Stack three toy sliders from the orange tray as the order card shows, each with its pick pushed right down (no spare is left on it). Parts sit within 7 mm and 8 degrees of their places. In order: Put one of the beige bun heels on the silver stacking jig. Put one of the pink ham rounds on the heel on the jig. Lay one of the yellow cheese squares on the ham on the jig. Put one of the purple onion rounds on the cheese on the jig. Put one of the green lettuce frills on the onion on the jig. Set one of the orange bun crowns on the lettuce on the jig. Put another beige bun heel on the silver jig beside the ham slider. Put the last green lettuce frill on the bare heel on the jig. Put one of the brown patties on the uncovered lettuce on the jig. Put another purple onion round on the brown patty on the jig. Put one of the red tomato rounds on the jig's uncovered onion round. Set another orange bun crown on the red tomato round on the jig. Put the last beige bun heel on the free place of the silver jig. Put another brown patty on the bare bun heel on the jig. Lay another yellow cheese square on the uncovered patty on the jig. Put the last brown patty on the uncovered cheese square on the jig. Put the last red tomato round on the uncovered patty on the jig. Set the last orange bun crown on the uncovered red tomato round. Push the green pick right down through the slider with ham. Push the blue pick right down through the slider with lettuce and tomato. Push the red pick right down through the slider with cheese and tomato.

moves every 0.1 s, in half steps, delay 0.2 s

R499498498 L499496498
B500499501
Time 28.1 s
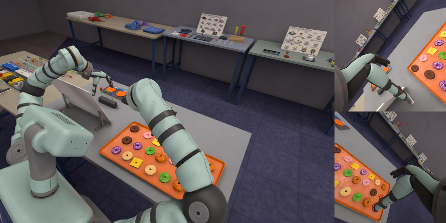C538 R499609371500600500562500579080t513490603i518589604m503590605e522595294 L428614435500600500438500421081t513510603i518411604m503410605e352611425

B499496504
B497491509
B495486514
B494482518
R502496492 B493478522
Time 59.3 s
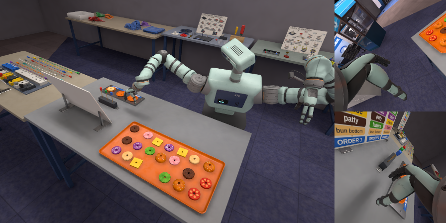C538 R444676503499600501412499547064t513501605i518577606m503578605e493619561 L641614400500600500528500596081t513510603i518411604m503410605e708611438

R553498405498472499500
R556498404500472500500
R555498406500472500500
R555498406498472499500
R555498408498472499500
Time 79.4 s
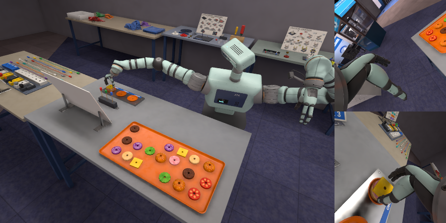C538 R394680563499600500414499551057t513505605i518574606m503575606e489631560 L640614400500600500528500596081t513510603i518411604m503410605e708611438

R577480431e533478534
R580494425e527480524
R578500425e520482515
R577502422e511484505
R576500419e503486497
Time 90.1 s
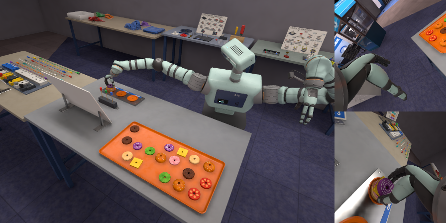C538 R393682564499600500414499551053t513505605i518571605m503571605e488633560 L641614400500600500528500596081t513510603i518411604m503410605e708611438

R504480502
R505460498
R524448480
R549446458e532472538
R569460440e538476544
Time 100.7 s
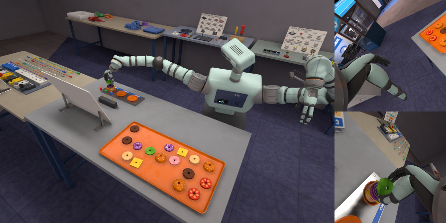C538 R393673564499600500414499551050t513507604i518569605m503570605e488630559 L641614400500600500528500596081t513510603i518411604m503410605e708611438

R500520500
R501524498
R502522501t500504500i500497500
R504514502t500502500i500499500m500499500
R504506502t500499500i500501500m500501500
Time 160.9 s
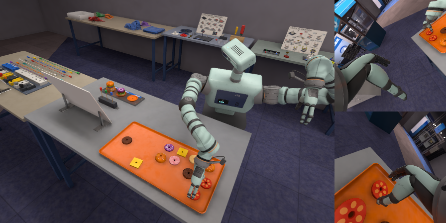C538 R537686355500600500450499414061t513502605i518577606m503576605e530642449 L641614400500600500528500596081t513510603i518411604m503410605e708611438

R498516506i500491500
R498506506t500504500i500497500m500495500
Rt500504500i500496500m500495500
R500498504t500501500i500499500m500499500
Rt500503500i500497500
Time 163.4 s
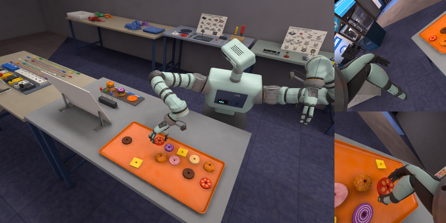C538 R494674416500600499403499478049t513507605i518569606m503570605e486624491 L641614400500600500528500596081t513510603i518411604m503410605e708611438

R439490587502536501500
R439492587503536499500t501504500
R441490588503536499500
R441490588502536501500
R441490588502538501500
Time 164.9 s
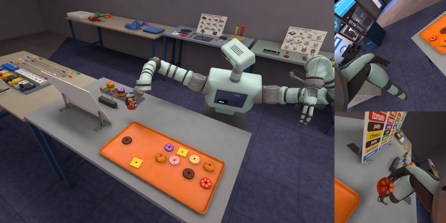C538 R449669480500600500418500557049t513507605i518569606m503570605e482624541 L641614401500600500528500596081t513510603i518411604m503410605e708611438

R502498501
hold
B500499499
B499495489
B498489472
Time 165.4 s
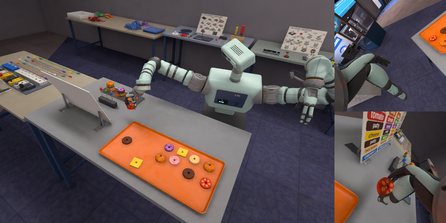C538 R449669481500600501418499557049t513507605i518569606m503570605e482624541 L641614400500600500528500596081t513510603i518411604m503410605e708611438

B496483457
B496480450
R494500506498500499500 B496481454
B497487468
B499494486
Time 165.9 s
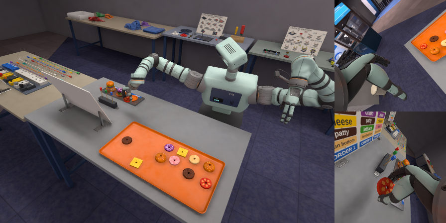C538 R436669508500600501426499568049t513507605i518569606m503570605e477624566 L615614402500600500540500591081t513510603i518411604m503410605e685611430

hold
hold
hold
hold
hold
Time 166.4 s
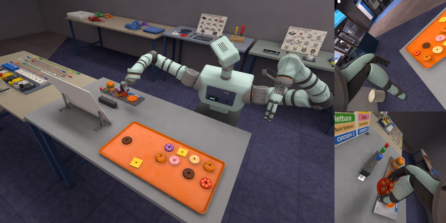C538 R434668515499600501429499570049t513507605i518569606m503570605e476624570 L609614403500600501544500590081t513510603i518411604m503410605e681611429

hold
hold
R503494503
R500496516500504500500
R496496536500510500500
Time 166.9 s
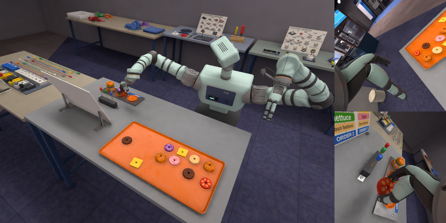C538 R433669516500600500429499570049t513507605i518569606m503570605e476624570 L608614404500600500544500590081t513510603i518411604m503410605e681611429

R484492558500518500500e513492522
R475492574500526500500e517484523
R464492582500530500500e517482516
R460492583502532500500e514482509
R459494581501532502500e510484502
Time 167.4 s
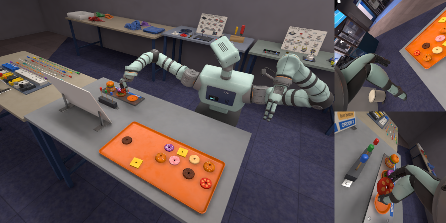C538 R429668528500600500439500579049t513507605i518569606m503570605e480623575 L608614404500600500544500590081t513510603i518411604m503410605e681611429

R461500577500530502500e504490501
R473510555500520502500
R484516533
R494514515
R501506502502500500500
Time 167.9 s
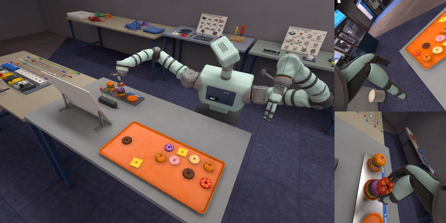C538 R418670549500600500463500593049t513507605i518569606m503570605e483620577 L608614404500600500544500590081t513510603i518411604m503410605e681611429

hold
hold
hold
hold
hold
R504496499
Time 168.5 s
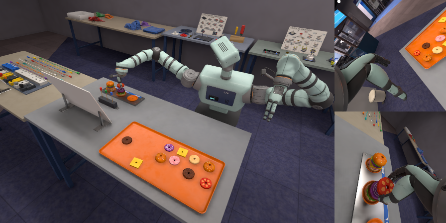C538 R417671550500600501463499593049t513507605i518569606m503570605e482620577 L608614404500600500544500590081t513510603i518411604m503410605e681611429

R505496497
R504496499
hold
hold
R499512506
R496526507
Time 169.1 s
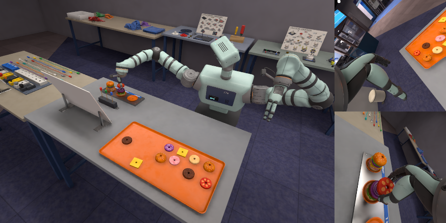C538 R418671549500600501463499593049t513507605i518569606m503570605e482620577 L608614403500600500544500590081t513510603i518411604m503410605e681611429

R497528505
R501524502t500503500i499497500
R504514501t500501500i500499500
R504504501t500499500i500501500m500501500
Rt500499500i500502500m500502500
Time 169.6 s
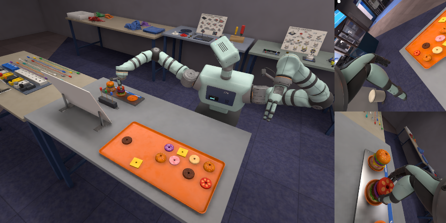C538 R417678550500600501463499593049t513507605i518569606m503570605e482621577 L608614403500600500544500590081t513510603i518411604m503410605e681611429

R501498502t500498500i500502500m500503500
Rt500497500i500503500m500503500
Rt500496500i500505500m500505500
hold
R502492500
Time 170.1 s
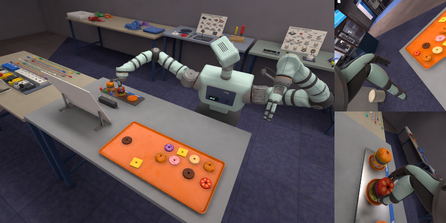C538 R417679550500600501463499593057t513504605i518574606m503574605e482621577 L608614403500600500544500590081t513510603i518411604m503410605e681611429

R504476501
R507458496498500500500
R519446472498496500500
R533446446500492500500t500498500i500503500m500502500
R544466424500482500500
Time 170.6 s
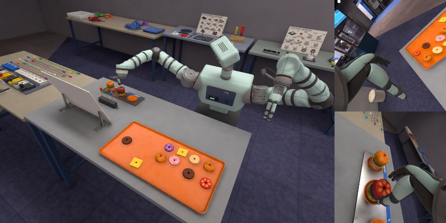C538 R418673549500600500462500593061t513502605i518576606m503577605e482620577 L608614404500600500544500590081t513510603i518411604m503410605e681611429

R551490411500472500500t500498500e486508482
R555500406500468500500e481514477
R555502406500468500500
R555504406500468500500
R555504406499468498500
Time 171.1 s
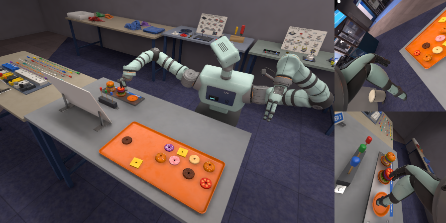C538 R431668524499600501440499580066t513500605i518579606m503578605e479620572 L608614403500600500544500590081t513510603i518411604m503410605e681611429

R555504406499468498500
R555504406500468500500
R555504406500468500500
R555504406498468500500
R554504408498468500500e482512428
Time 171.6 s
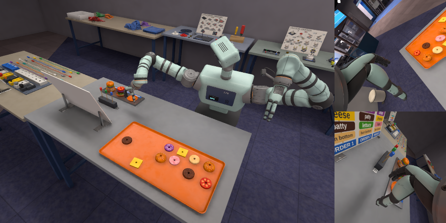C538 R445670500499600501421498561066t513500605i518579606m503578605e473624561 L608614403500600500544500590081t513510603i518411604m503410605e681611429

R554504408498468500500e489498424
R554502408498466500500e494496421
R554502408498466500500e500490420
R552504407498468500500e507484417
R552504407498468500500e511486416
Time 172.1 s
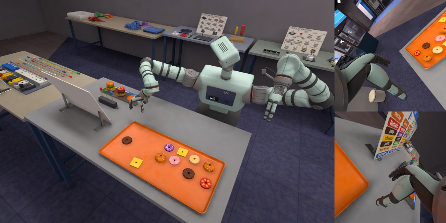C538 R459672474499600500406499533066t513500605i518579606m503578605e469626542 L608614403500600500544500590081t513510603i518411604m503410605e681611429

R552504407500468500500e517484418
R554504410498468500500
R554504410499468498500
R552504407499468498500
R552504407498468500500
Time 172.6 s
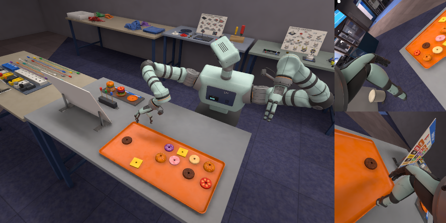C538 R474674448499600500400499503066t513500605i518579606m503578605e473622519 L608614403500600500544500590081t513510603i518411604m503410605e681611429

R552504407498468500500e533506430
R552506407498468500500e539506429
R552506409496468499500e538518433
R550508409496472499500
R547514412498476500500
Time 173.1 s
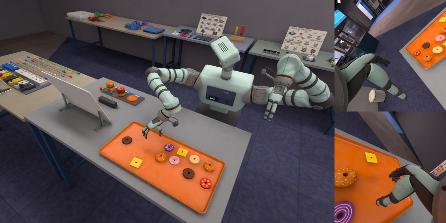C538 R490676419499600501405499470066t513500605i518579606m503578605e484624495 L608614403500600500544500590081t513510603i518411604m503410605e681611429

R538522433498486500500
R524526456
R511518480
R501508496
R499502504
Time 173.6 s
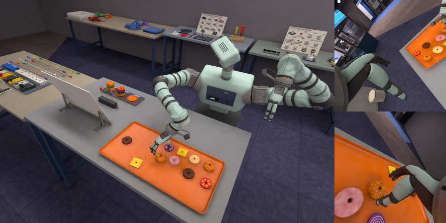C538 R499681402499600501408499460066t513500605i518579606m503578605e493629483 L609614403500600500544500590081t513510603i518411604m503410605e681611429

hold
hold
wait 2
R497498503
R497498505
R497498505
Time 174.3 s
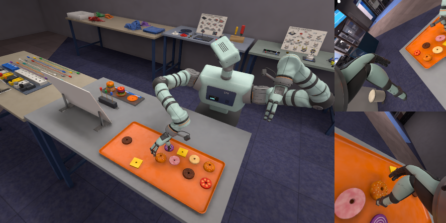C538 R499682402499600500408499460066t513500605i518579606m503578605e493630482 L608614403500600500544500590081t513510603i518411604m503410605e681611429

hold
hold
R500514500
R502530500e506512491
R502534500
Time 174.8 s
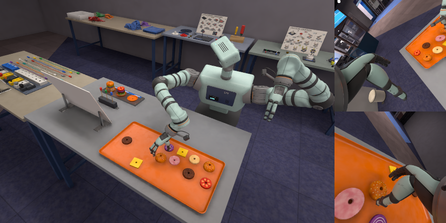C538 R498683403499600500408499460066t513500605i518579606m503578605e493631482 L608614403500600500544500590081t513510603i518411604m503410605e681611429

R500532502t500503500i500499500m500497500
R500526502t500505500i500494500m500495500
R499516504i500490500m500495500
R499506504t500505500m500495500
Rt500505500i500498500m500495500
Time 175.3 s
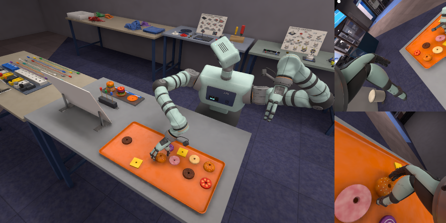C538 R498692402499600500408499460059t513503605i518575606m503575605e493634481 L608614403500600500544500590081t513510603i518411604m503410605e681611429

Rt500502500i500501500m500499500
Rt500504500i499500500
R500494502t500504500i500497500m500499500
R500476502
R498456508
R484440533
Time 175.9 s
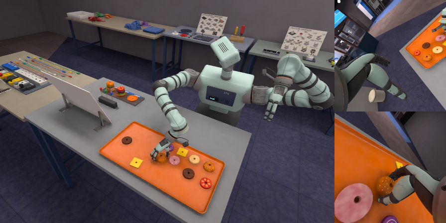C538 R498692402499600500408499460054t513506604i518572606m503572605e493634481 L608614403500600500544500590081t513510603i518411604m503410605e681611429

R469434561t500504500
R457448580
R450468593
R446480598
R446486600502502500500
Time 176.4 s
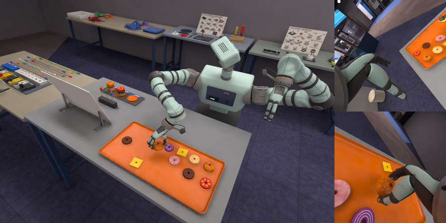C538 R492679413499600499408499460053t513506604i518572606m503572606e485624493 L609614403500600500544500590081t513510603i518411604m503410605e681611429

R446488598502516499500
R449488597502530499500
R449488597502536500500
R449490595502538500500
R449490595502538499500
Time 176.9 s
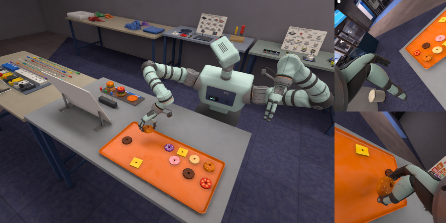C538 R478675440499600499405499470053t513506604i518572606m503572606e474620517 L608614403500600500544500590081t513510603i518411604m503410605e681611429

R449488597502540500500
R449488597502540500500
R449490595502538500500
R449488595502538500500
R451488597502540500500
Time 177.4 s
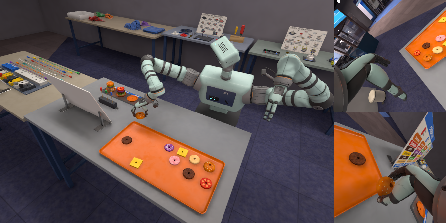C538 R463673466499600499400499506053t513506604i518572606m503572606e471619538 L608614403500600500544500590081t513510603i518411604m503410605e681611429

R449488595502540500500
R449488595502538500500
R449488595502538500500
R449488595502540500500
R451488597502540500500
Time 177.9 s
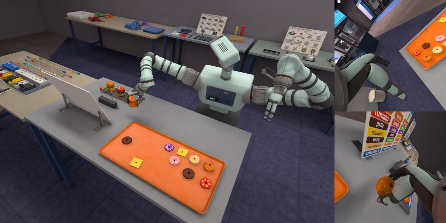C538 R448670494499600499410500544053t513506604i518572606m503572606e473623561 L608614403500600500544500590081t513510603i518411604m503410605e681611429

R451490595502538500500
R449490595502538500500
R451488597502540500500e517494531
R451488597502540500500e519484525
R451488595501538502500e516484518
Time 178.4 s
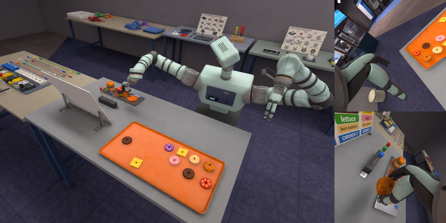C538 R435668517500600500429500571053t513506604i518572606m503572606e477625571 L608614404500600500544500590081t513510603i518411604m503410605e681611429

R449490595501538502500e512484511
R452494593501536502500e507484504
R462504575501524502500e506486501
R473514553e506490501
R487512530
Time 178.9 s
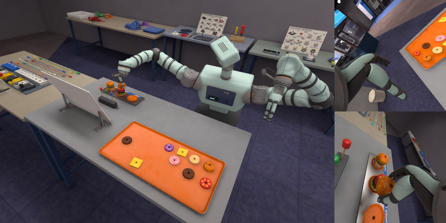C538 R421666543500600500459500591053t513506604i518572606m503572606e482621577 L608614404500600500544500590081t513510603i518411604m503410605e681611429

R498506510500502500500
hold
hold
hold
hold
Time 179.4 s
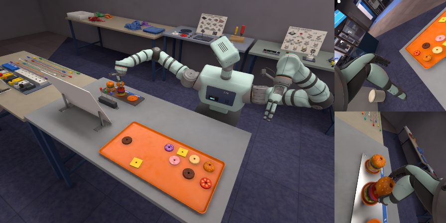C538 R417669550500600500463500593053t513506604i518572606m503572606e482620577 L608614403500600500544500590081t513510603i518411604m503410605e681611429

hold
R506496499
hold
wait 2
R501510502
R499524504500498502500
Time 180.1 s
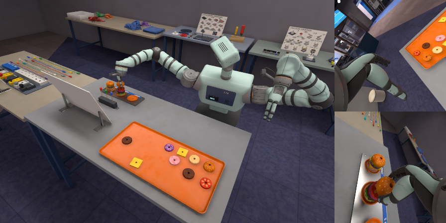C538 R417669550500600501463500593053t513506604i518572606m503572606e483620577 L608614403500600500544500590081t513510603i518411604m503410605e681611429

R500524502
R502520500500500500500t501503500
R502514500t500501500i500499500m500499500
R502506500t500499500i500501500m500501500
Rt500499500i500502500m500502500
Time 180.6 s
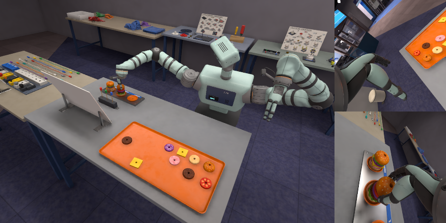C538 R417676550500600501463499593053t513505604i518572606m503572606e482621577 L608614404500600500544500590081t513510603i518411604m503410605e681611429

Rt500498500i500502500m500503500
Rt500497500i500503500m500503500
Rt500496500i500504500m500505500
hold
hold
R504480501i500501500
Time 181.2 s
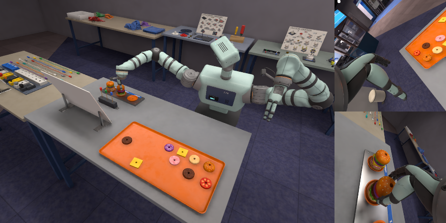C538 R417677550500600501463499593062t513501604i518577606m503577606e482621577 L608614404500600500544500590081t513510603i518411604m503410605e681611429

R505460497t499500500m500499500
R517448473500490500500m500499500
R532448442500478500500t500501500
R543464420500472500500
R550484407500468500500
